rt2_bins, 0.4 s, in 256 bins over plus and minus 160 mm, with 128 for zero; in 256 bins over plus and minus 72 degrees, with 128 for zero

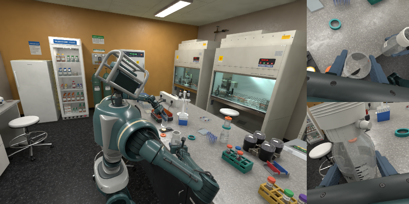R 449 0 997, 40 88 -24, 91 -42 -1, 68. L 489 185 1126, 46 -50 -73, -75 -66 -1, 47. Base. Camera -172 -698 1616, 49 82 -30, 86 -50 4

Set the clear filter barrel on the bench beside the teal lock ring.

0 128 128 128 128 128 128 119 128 128 128 128 128 128 161 157 126 136
